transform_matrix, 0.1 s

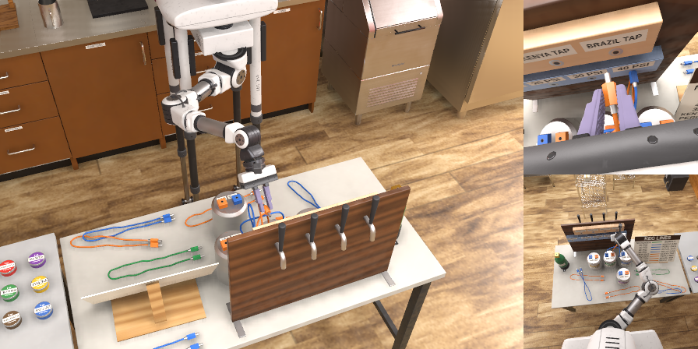R 930 -116 1136, 64 3 -77, 6 -100 1, 17. Base. Camera 2011 -556 2450, -66 26 -71, 36 93 1
matrix: 0.764 0.059 0.643 0.930 0.049 -0.998 0.033 -0.116 0.644 0.006 -0.765 1.136; gripper: 0.017
base: 0.000 0.000 0.000

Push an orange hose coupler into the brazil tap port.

matrix: 0.759 -0.002 0.651 0.946 -0.002 -1.000 0.000 -0.127 0.651 -0.001 -0.759 1.117; gripper: 0.001
